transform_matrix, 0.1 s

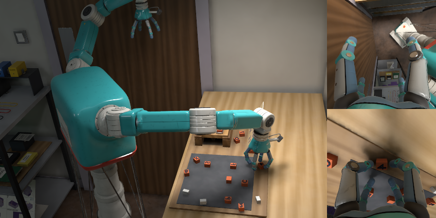R 532 -466 34, -9 2 -100, -83 -55 7, 51, tips 0 -32 123, 32 0 123, 0 32 123, -32 0 123. L 420 301 419, 0 0 -100, 0 -100 0, 126, tips 0 73 123, 73 0 123, 0 -73 123, -73 0 123. Base. Camera -295 -1533 1092, 33 80 -50, 89 -44 -11
right matrix: 0.551 -0.830 -0.091 0.532 -0.832 -0.554 0.015 -0.466 -0.063 0.068 -0.996 0.034; gripper: 0.051; thumb: 0.000 -0.032 0.123; index: 0.032 0.000 0.123; middle: 0.000 0.032 0.123; ring: -0.032 0.000 0.123
left matrix: 1.000 0.001 -0.002 0.420 0.001 -1.000 -0.001 0.301 -0.002 0.001 -1.000 0.419; gripper: 0.126; thumb: 0.000 0.073 0.123; index: 0.073 0.000 0.123; middle: 0.000 -0.073 0.123; ring: -0.073 0.000 0.123
base: 0.000 0.000 0.000

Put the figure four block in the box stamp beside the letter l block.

right matrix: 0.551 -0.830 -0.090 0.532 -0.832 -0.554 0.015 -0.466 -0.062 0.067 -0.996 0.031; gripper: 0.035; thumb: 0.000 -0.021 0.123; index: 0.021 0.000 0.123; middle: 0.000 0.021 0.123; ring: -0.021 0.000 0.123
left matrix: 1.000 0.001 -0.001 0.420 0.001 -1.000 -0.001 0.301 -0.001 0.001 -1.000 0.419
